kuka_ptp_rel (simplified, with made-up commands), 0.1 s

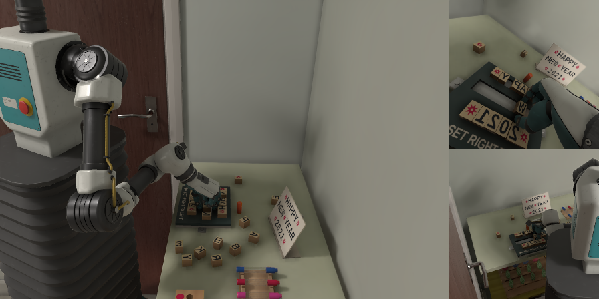R joints -40 19 128 -22 -74 83, 215 -366 852, 8 4 -100, 44 -90 0, 19, tips 15 23 124, 15 69 125, 6 45 63, -10 42 56, -22 42 51. Torso joints 426. Base. Camera -671 -852 1583, 80 39 -46, 45 -89 2

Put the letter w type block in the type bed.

PTP_REL {A1 -0.02, A2 0.08, A3 0.10, A4 0.06, A5 -0.09, A6 0.02}
GRIP(19.9)
